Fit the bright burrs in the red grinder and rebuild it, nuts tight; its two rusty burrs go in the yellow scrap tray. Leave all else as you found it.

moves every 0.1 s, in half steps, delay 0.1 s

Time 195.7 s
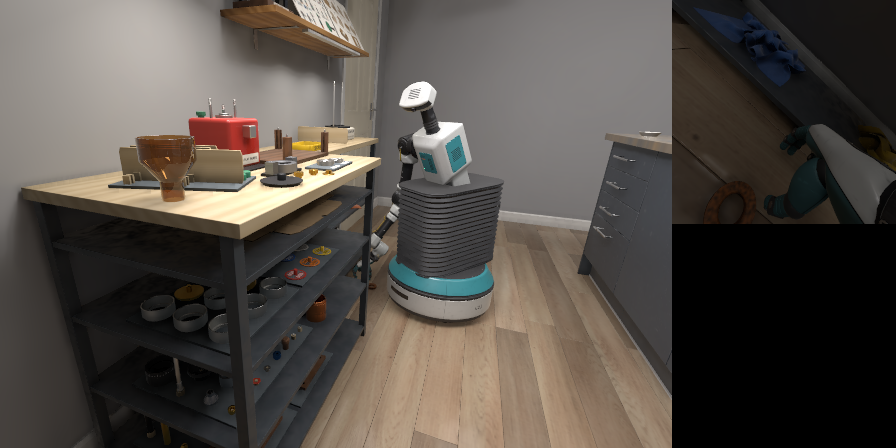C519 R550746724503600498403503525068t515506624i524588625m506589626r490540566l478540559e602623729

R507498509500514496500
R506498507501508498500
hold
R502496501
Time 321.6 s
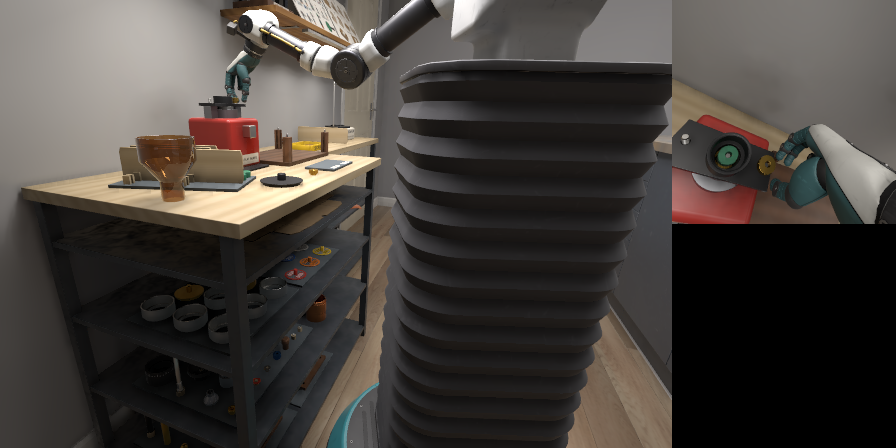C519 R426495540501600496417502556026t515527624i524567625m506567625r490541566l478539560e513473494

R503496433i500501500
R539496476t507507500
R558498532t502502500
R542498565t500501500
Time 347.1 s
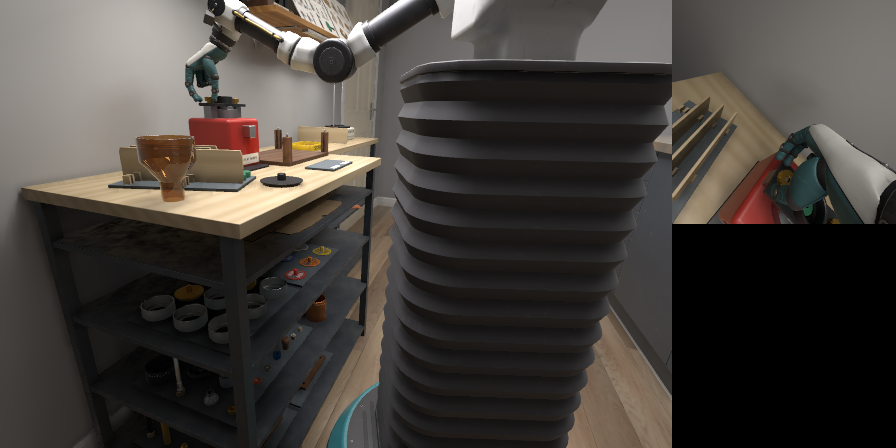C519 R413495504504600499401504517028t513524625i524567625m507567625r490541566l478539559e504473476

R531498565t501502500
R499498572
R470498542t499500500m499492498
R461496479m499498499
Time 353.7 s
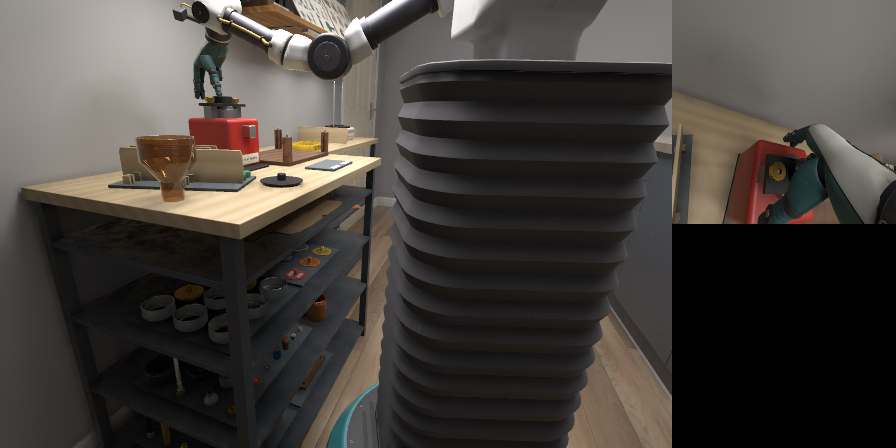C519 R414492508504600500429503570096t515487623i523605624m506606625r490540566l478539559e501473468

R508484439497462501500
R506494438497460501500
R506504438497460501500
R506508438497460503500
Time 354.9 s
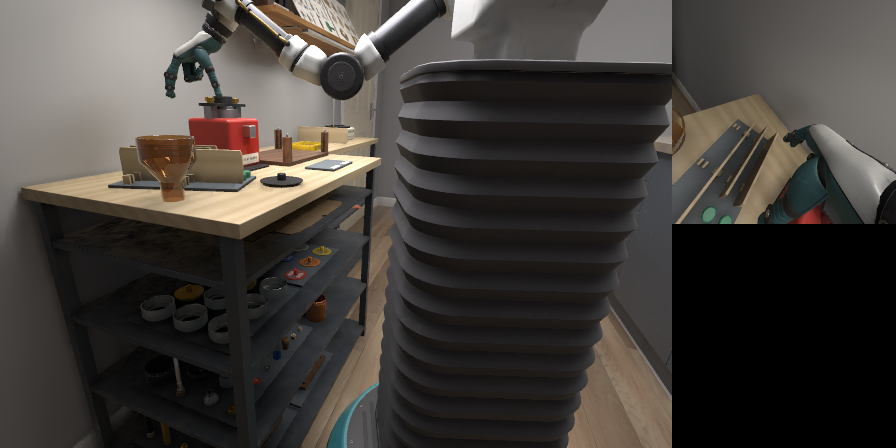C519 R417494473501600498400501500096t515487623i523605624m506606625r490540566l478539559e508484460

R508512439499460502500
R506512438499462502500
R506512438499462504500
R508512439497460503500
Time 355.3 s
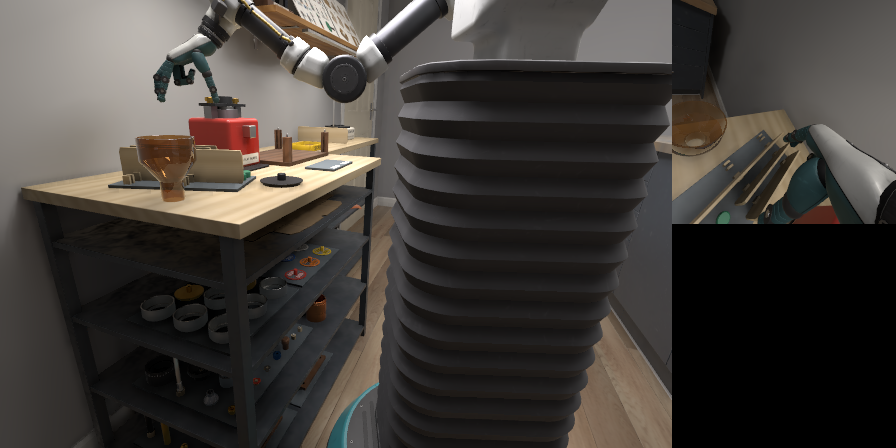C519 R418497462500600497404499472096t515487623i523605624m506606625r490540566l478539559e509486456

R508512439499460504500
R505512440499462504500
R506512438499462504500
R506512438499460502500
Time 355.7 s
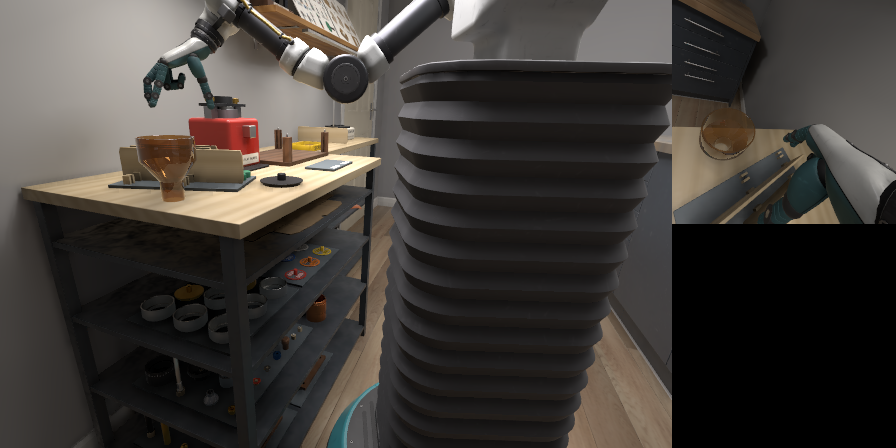C519 R420500450499600495415496447096t515487623i523605624m506606625r490540566l478539559e509486452

R508512437499460502500
R508512437499460504500
R508512439499462504500
R506512438499462504500
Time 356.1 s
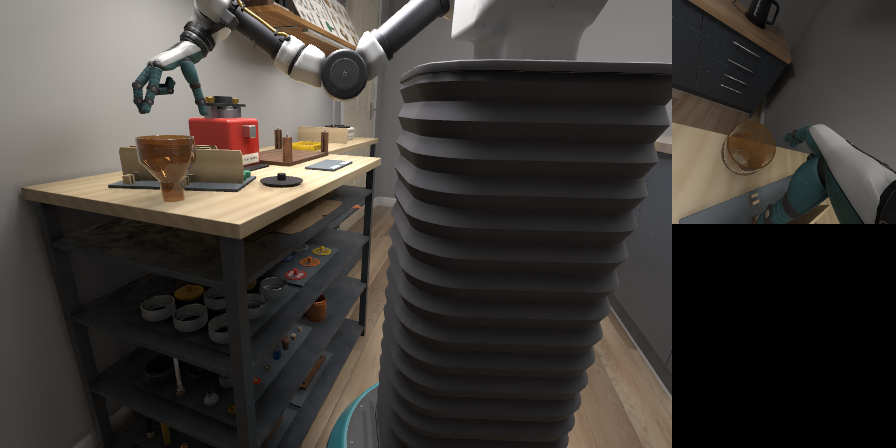C519 R421503437498600495433495426096t515487623i523605624m506606625r490540566l478539559e508485448

R505512440499462504500
R507514441500462504500
R507522453501470503500
R505526470499482502500
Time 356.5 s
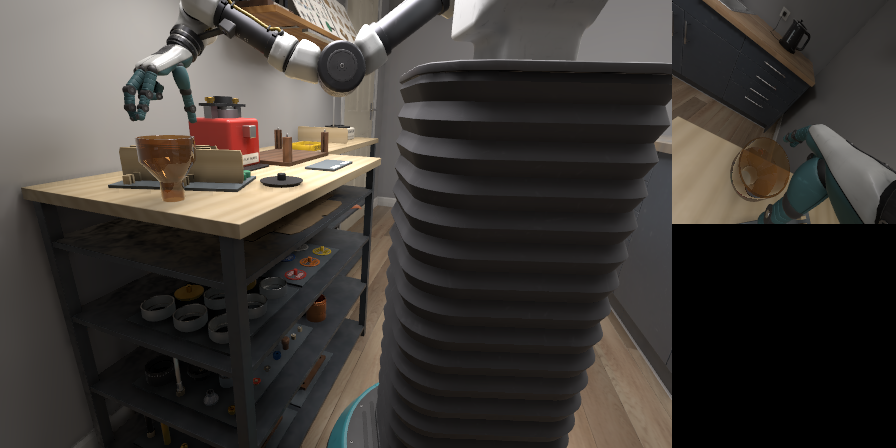C519 R422507426497600493455493411096t515487623i523605624m506606625r490540566l478539559e506482443

R503520486499492502500
hold
hold
hold
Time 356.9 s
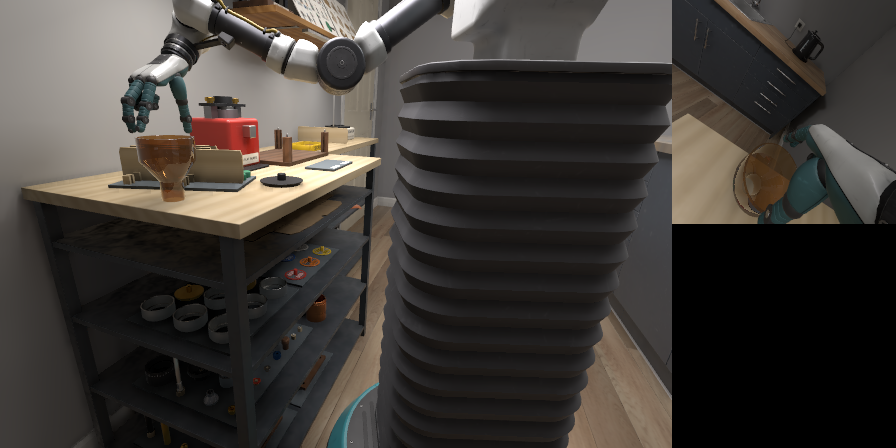C519 R422511422497600493463492407096t515487623i523605624m506606625r490540566l478539559e506481441

hold
hold
hold
R503498499
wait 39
Rt499494498i499512495m498514498
Rt499489496
Ri499511495m498513497
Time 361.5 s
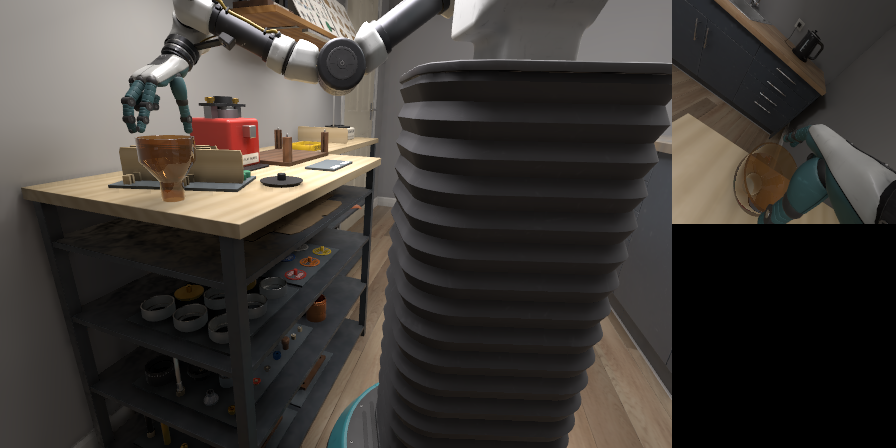C519 R422511422497600493463492407096t515486622i523607624m506609625r490540566l478539559e506481441

Ri500509495
Rm500502499
hold
hold
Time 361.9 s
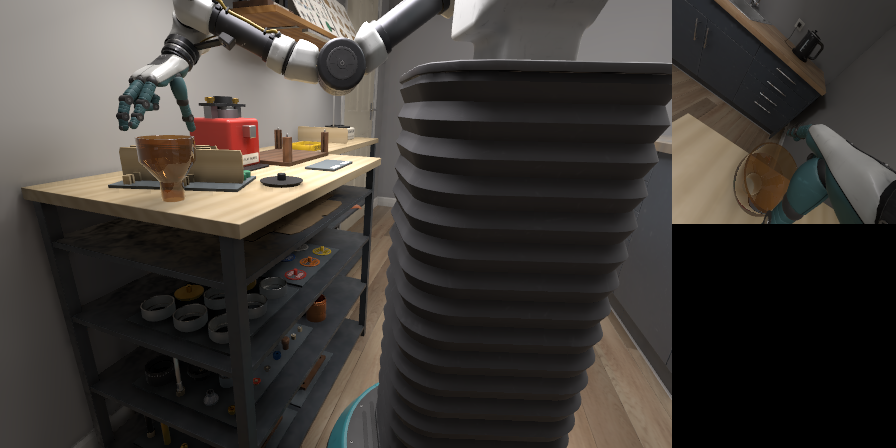C519 R422511422497600493463492407096t514477618i523619618m504622622r490540566l478539559e506481441

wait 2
R501516498
R501532498501500498500
R503536499
R503524497
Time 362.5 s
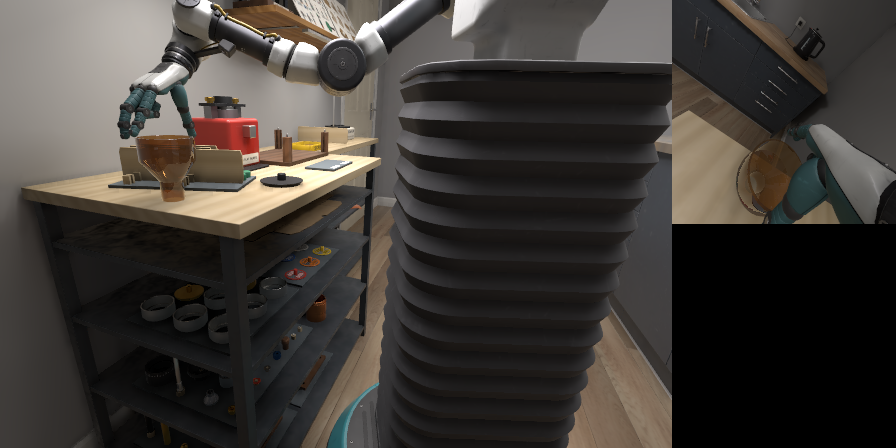C519 R422516422498600493463493407096t514477618i523620618m504622622r490540566l478539559e506482441

R503512497
hold
hold
hold
Rt501516506i501481508m502480503
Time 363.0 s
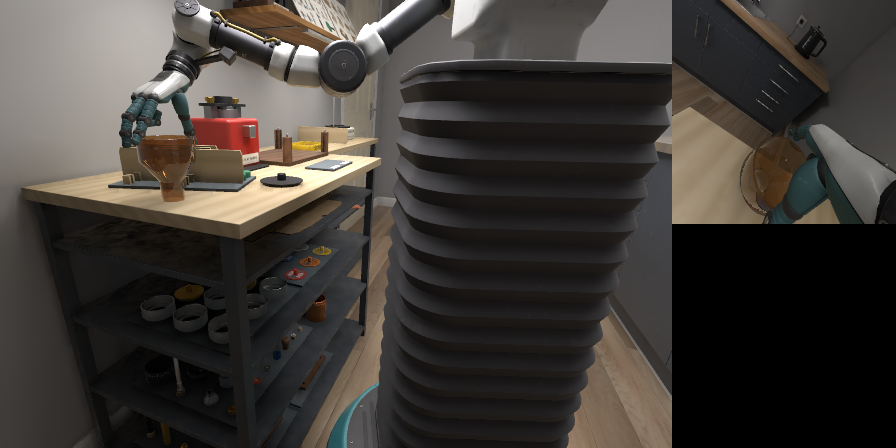C519 R422518422498600493463493407096t514477618i523620618m504622622r490540566l478539559e507482442

hold
hold
R503500499t501505502i500498501m501494500
Rm501495500
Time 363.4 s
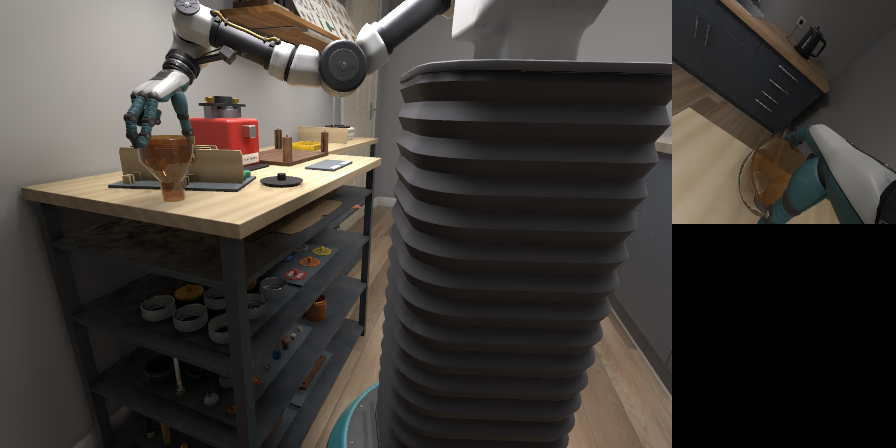C519 R422518422497600493463493407096t514483621i524607624m506603625r490540566l478539559e507482442

Ri500497501m501500500
Rt500511504i500493503m500497501r500500499
Rt499512504m500496501r500500498l501500498
Rr500500497
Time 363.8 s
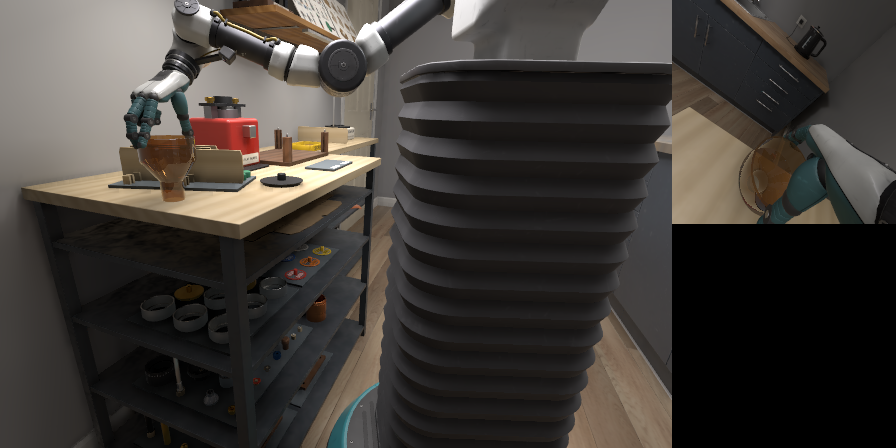C519 R422518422497600493463493407096t515485622i524607624m506603625r490540566l478539559e507482442

Rt500510503m500495500r500500497l500500497
hold
hold
Rt501512503i499493502r500501499
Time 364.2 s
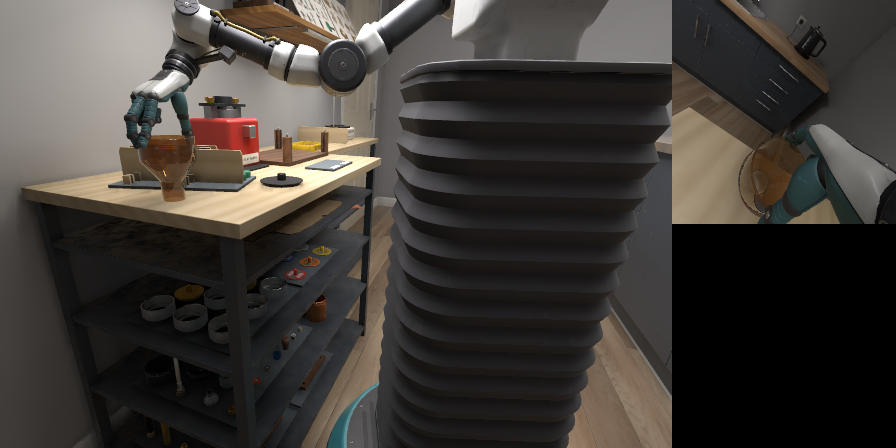C519 R422518422498600493463493407096t514484622i524606624m506602625r490540562l478539556e507482442

Rt501513504r500501498l501501499
R503496499
R503490499
R503486499
Rr500501499l500500499
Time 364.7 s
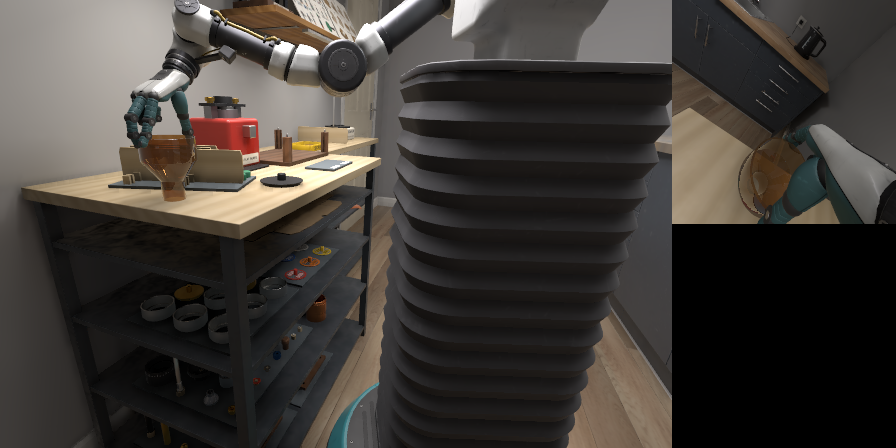C519 R422517422498600493463493407096t515483621i524606624m506601625r490541561l479540555e507482442

hold
hold
hold
R501472498
R501446498
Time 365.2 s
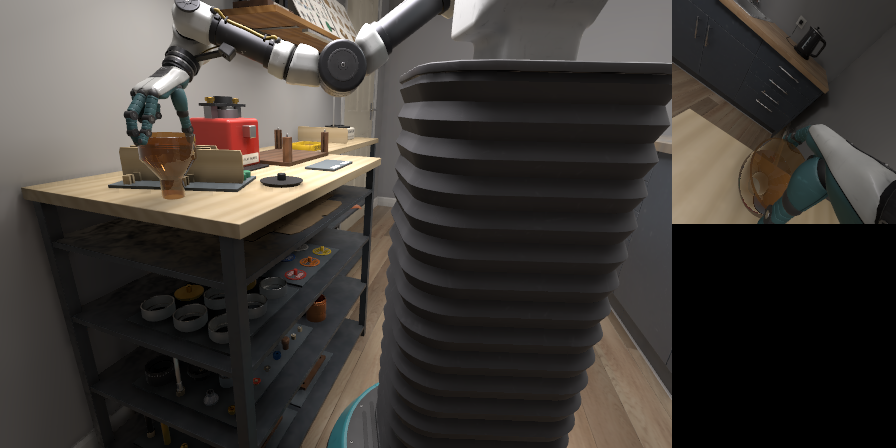C519 R422516422498600493463493407096t515483621i524605624m506601625r490542560l479540554e507482442

R501412498
R503396499
R503382503
R503384514500504500500
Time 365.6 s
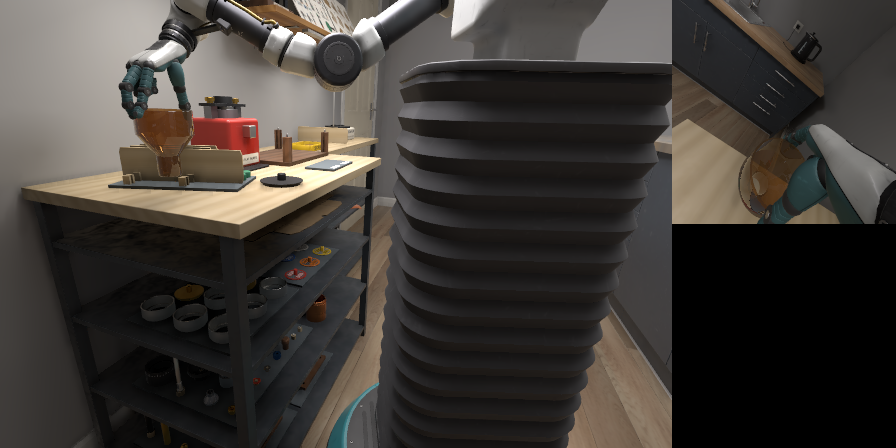C519 R422502422497600493463493407096t515483621i524605624m506601625r490542560l479540554e504479441

R500394540500510500500
R499408566500516500500
R501426590501520498500
R501444601499522497500
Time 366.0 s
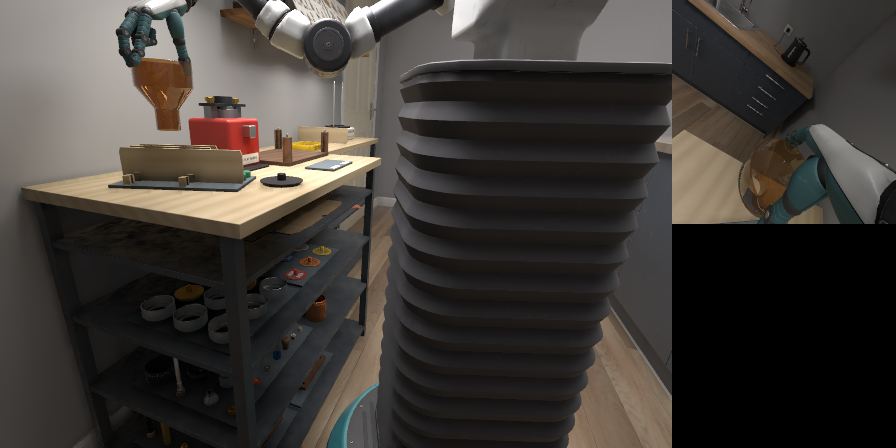C519 R422481429497600494457493410096t515483621i524605624m506601625r490542560l479540554e499472446

R501460607498524499500
R500468609500526500500
R502472611500526500500
R500472611500526500500
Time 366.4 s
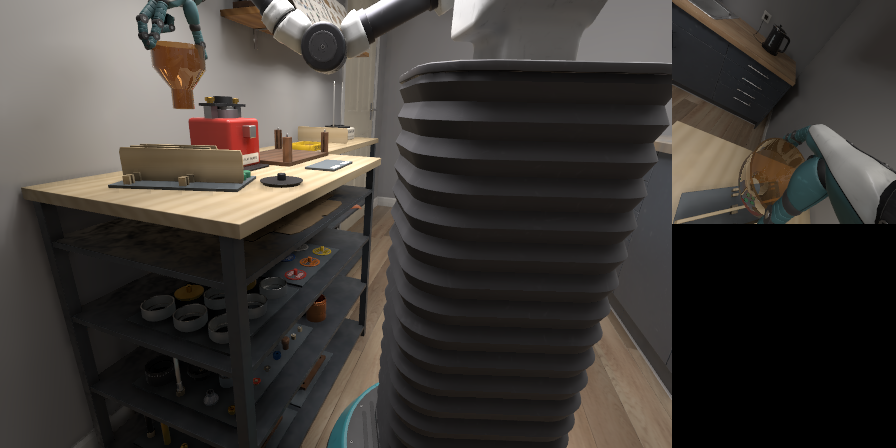C519 R421473451497600493443493418096t515483621i524605624m506601625r490542560l479540554e498470461

R500474611500526500500
R500474611500526500500
R501474613500526500500
R502474611498526499500
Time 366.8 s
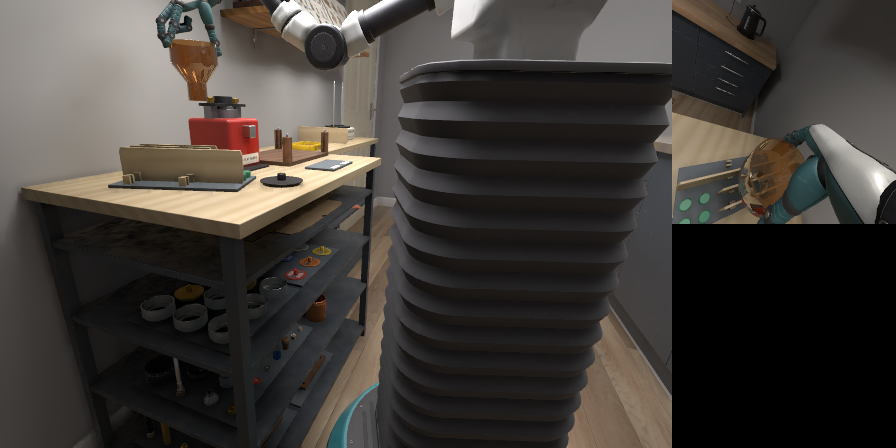C519 R420468474496600494429492430096t515483621i524605624m506601625r490542560l479540554e500466476

R502474611498526499500
R501472613500526500500
R502474611500526500500
R502474610500526500500
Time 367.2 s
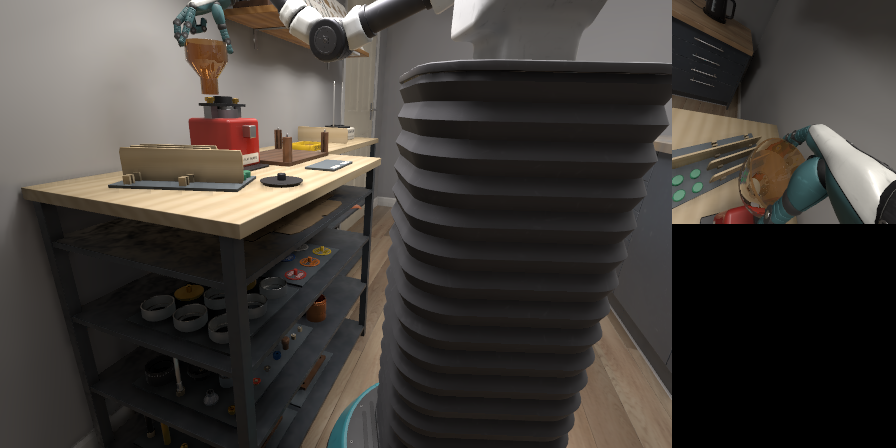C519 R420464497495600493418492444096t515483621i524605624m506601625r490542560l479540554e502459489

R501476601500524500500
R502484586500520500500
R501500554500514500500
R502514524
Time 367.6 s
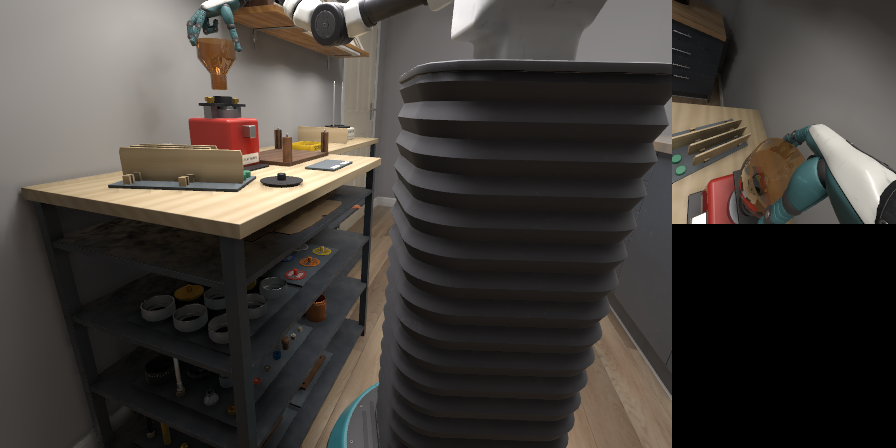C519 R419460518495600493410492458096t515483621i524605624m506601625r490542560l479540554e503449496

R502514505502502501500
hold
hold
hold
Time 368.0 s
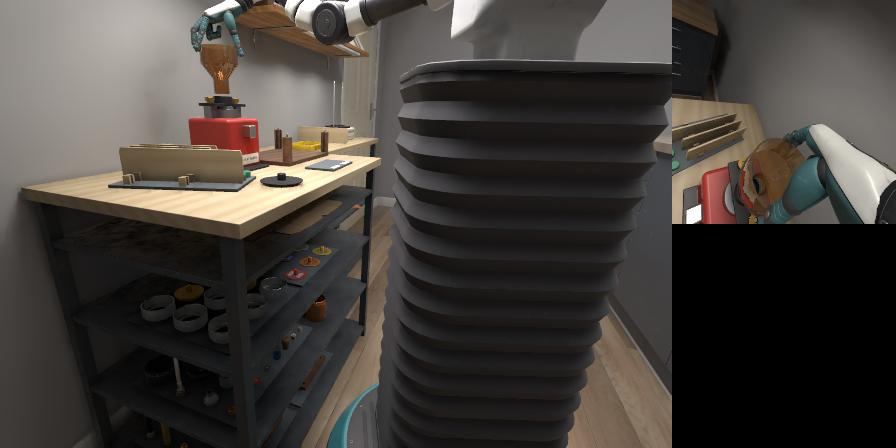C519 R419463522494600493408492461096t515483621i524605624m506601625r490542560l479540554e503449497

hold
hold
R504496495
Rt501515505i500495502
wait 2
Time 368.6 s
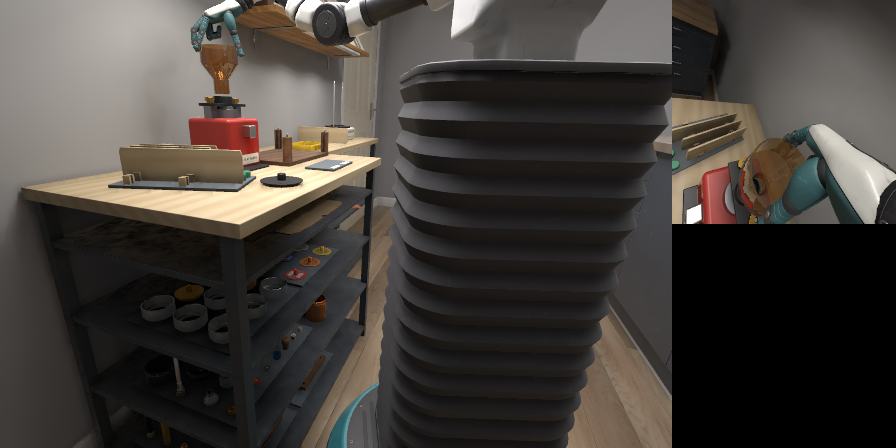C519 R419463521494600493408492461096t515484621i524605624m506601625r490542560l479540554e504450497

Rt500513504m500493501r500500499
Rt500513504i499491503m500491501
R505496498
R507500498502500501500t500515504i499490503m500491501r500500499l500501499
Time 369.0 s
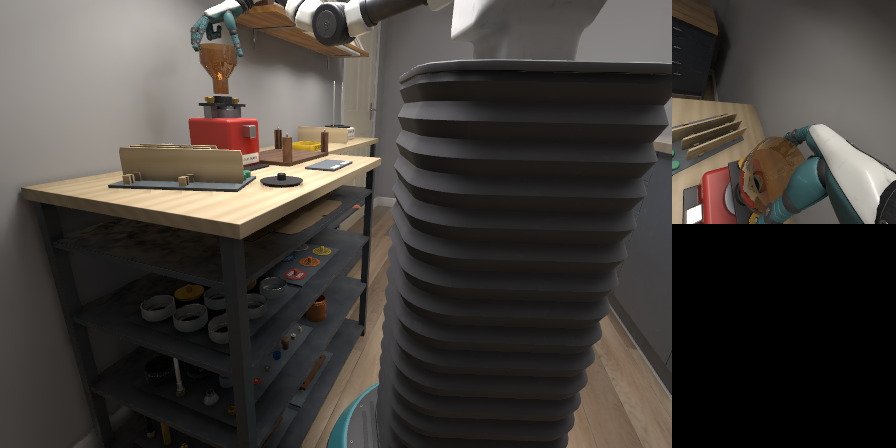C519 R419463521494600493408492461096t515486622i524606624m506603625r490542559l479540554e504450497

R507504498t499517505m500491501
R505506498t499519505m500490501r499501498l500501498
R503508497
R503508497t501520505i499489503m500489500r500501498
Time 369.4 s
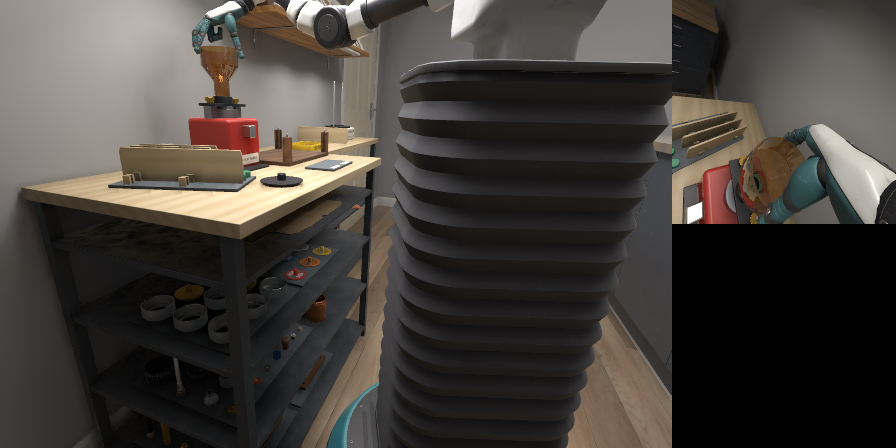C519 R420465522494600494408492461096t514486622i524606624m506603626r490542558l478541552e504451497

R503504497
R503500497
hold
hold
hold
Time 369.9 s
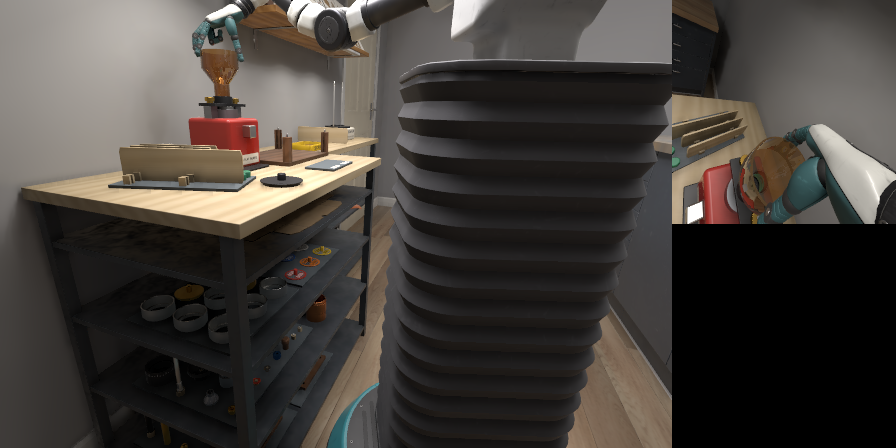C519 R420466522494600494408492461096t515487623i524606624m506602625r490543557l478542552e505453497

hold
R503504497
R503512497t499518504l500500499
R503516497
R503510497
hold
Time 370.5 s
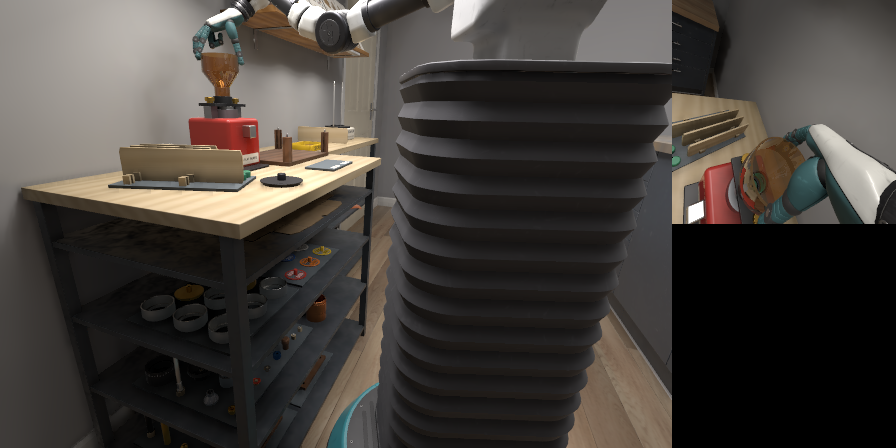C519 R420469522494600494408492461096t515487623i524605624m506602625r490543556l478542551e505454497

R503498497
hold
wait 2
Rt497490496i501503499m500508499
Rt497488495i502503499
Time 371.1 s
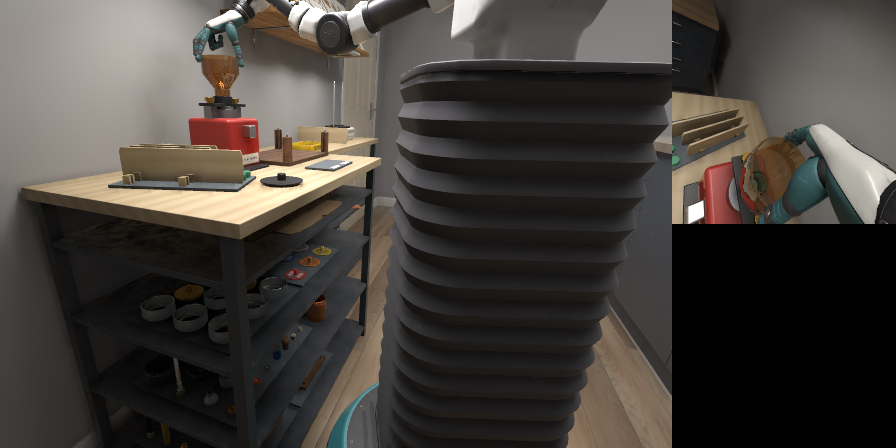C519 R420470522494600494408492461096t514487623i524605624m506602625r490543556l478542551e506455498

Rm501508499
Ri502503499m501508498
Rt499494497i499503499m499508498
Ri497503498
